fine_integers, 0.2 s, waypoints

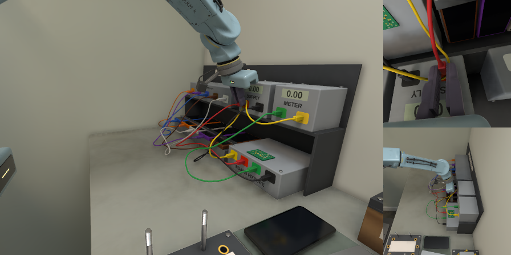R 766 23 188, 41 0 -91, 0 100 0, 9. Base. Camera 380 -433 275, 44 85 -28, 89 -45 2
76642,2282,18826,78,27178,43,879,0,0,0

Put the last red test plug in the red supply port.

77244,2315,18824,62,27137,35,3,3,-19,0
